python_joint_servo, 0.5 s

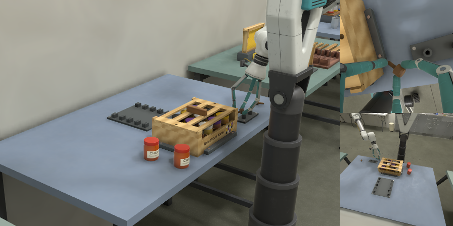R joints 44 86 -85 122 -118 41 -1, 310 -297 70, 21 21 -95, -68 -67 -30, 27, tips 0 -25 199, 14 8 200, -16 10 201. Torso joints 482. Base. Camera -560 1389 800, 55 -75 -37, -80 -60 3
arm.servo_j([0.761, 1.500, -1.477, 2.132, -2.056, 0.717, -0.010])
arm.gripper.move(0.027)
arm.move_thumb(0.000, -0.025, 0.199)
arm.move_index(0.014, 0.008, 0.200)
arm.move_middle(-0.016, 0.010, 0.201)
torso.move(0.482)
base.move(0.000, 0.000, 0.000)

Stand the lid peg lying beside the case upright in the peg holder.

arm.servo_j([1.000, 1.037, -1.521, 1.763, -1.955, 1.697, 0.013])
arm.gripper.move(0.012)
arm.move_thumb(0.000, -0.026, 0.199)
arm.move_index(0.004, 0.007, 0.197)
arm.move_middle(-0.005, 0.008, 0.198)
